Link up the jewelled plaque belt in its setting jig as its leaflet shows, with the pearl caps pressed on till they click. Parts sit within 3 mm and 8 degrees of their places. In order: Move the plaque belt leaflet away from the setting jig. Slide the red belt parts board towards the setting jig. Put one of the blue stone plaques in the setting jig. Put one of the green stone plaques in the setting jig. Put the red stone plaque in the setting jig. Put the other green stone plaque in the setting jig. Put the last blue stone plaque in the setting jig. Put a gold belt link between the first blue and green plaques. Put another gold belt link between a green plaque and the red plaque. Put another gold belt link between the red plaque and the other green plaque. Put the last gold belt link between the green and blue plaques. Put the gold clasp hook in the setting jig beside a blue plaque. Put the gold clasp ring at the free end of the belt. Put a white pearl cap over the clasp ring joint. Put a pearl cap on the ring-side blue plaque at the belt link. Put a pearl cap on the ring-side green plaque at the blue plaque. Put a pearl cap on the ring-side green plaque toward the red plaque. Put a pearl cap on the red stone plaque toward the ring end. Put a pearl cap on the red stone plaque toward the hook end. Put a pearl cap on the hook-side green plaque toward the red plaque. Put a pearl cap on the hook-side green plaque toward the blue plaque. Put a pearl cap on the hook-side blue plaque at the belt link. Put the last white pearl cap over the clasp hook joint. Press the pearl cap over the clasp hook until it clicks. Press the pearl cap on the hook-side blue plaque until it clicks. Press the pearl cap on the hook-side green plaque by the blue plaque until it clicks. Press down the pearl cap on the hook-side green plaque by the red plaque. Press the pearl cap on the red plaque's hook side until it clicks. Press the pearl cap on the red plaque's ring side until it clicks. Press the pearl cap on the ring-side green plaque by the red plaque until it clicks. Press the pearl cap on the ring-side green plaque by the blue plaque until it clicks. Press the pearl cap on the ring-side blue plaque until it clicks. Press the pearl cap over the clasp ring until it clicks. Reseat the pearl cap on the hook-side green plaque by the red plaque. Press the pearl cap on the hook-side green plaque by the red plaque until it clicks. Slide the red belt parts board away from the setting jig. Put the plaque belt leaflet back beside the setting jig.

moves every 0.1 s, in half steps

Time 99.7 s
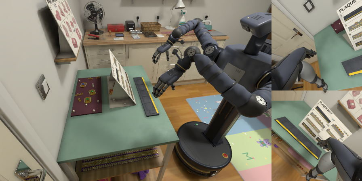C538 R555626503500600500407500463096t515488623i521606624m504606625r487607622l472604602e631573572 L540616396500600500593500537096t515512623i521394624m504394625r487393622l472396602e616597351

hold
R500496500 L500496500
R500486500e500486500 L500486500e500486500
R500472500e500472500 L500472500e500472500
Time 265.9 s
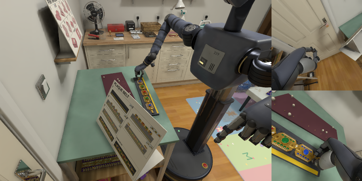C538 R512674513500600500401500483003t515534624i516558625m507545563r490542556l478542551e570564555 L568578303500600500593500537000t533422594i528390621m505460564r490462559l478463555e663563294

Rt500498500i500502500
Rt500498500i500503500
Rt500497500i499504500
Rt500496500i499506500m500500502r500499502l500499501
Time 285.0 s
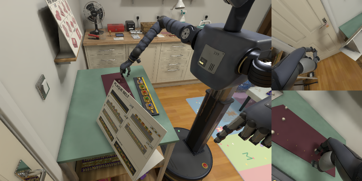C538 R482664506500600500405500469012t515528624i515566626m507544574r490540566l479540559e556567550 L568578303500600500593500537000t533422594i528390621m505460564r490462559l478463555e663563294

R412498520500490502500
R432498515500492502500
R455500510
R480500504500498500500
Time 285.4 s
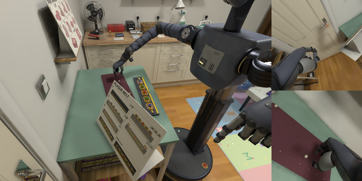C538 R466664509500600500407500464012t515528624i515566626m507544574r490540566l479539559e552577548 L568578303500600500593500537000t533422594i528390622m505460564r490462559l478463555e663563294

hold
hold
R502500500
R503508495
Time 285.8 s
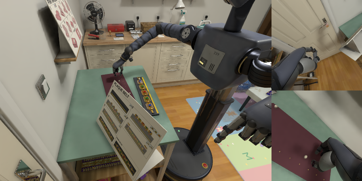C538 R466664509500600500407500463012t515528624i515566626m507544574r490540566l479539559e552577548 L569578303500600500593500537000t533422594i528390621m505460564r490462559l478463555e663563294

R505526485
R507538478
R506540482
R504534489
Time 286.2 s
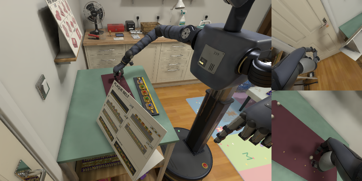C538 R468671505500600500407500463012t515528624i515566626m507544574r490540566l479539559e550582547 L568578303500600500593500537000t533422594i528390621m505460564r490462559l478463555e663563294

R503530493
R502522498
hold
hold
hold
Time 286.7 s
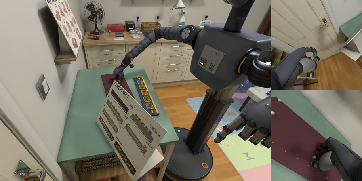C538 R468675505500600500407500463012t515528624i515566626m507544574r490540566l479539559e550585546 L568578303500600500593500537000t533422594i528390621m505460564r490462559l478463555e663563294

Rt500504501i501494500
hold
Rt500504500i501493499
Rt499506499i500492499
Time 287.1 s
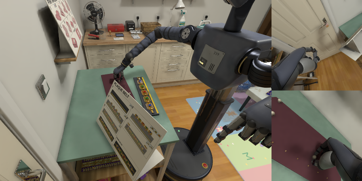C538 R468675505500600500407500463005t515532625i516560626m507544574r490540566l479539559e550585546 L568578303500600500593500537000t533422594i528390621m505460564r490462559l478463555e663563294

Rt500506500
Rt500501500i500499500
Rt501504498i501496498r500500499
R500502500t501508497i501492497m500500497r500500497l500500498
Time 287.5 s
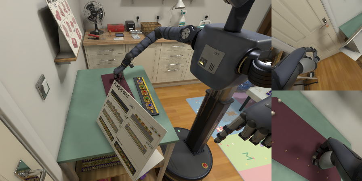C538 R468675505500600500407500463003t515533625i516558626m507544574r490540566l479539559e550585546 L568578303500600500593500537000t533422594i528390622m505460564r490462559l478463555e663563294

Rt501511496i502489496
Rm500500497r500500497l501500497
R500490500t501511497m500500497r500500497l501501498
R500466500m500500497l501501498
